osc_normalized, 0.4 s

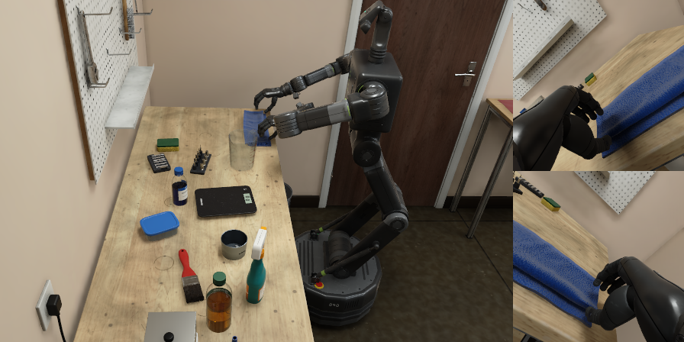R 447 -311 198, 43 6 -90, 88 17 44, 37, tips 15 20 124, 21 72 125, 4 72 125, -12 72 122, -28 73 109. L 407 -49 197, 43 6 -90, -90 -9 -43, 36, tips 15 -21 124, 21 -72 125, 4 -72 125, -12 -72 121, -27 -73 109. Base. Camera 351 1796 1242, 4 -83 -56, -99 -8 5

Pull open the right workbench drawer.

[-0.086, -0.168, 0.248, -0.047, 0.334, 0.087, 0.27, 0.000, 0.010, 0.001, 0.000, 0.000, 0.000, 0.000, 0.000, 0.000, 0.000, 0.000, 0.000, 0.000, 0.000, 0.000, -0.102, 0.087, 0.198, 0.005, 0.222, -0.305, 0.27, 0.001, -0.006, 0.002, 0.000, 0.000, 0.000, 0.000, 0.000, 0.000, 0.000, 0.000, 0.000, 0.000, 0.000, 0.000, 0.000, 0.000, 0.000]
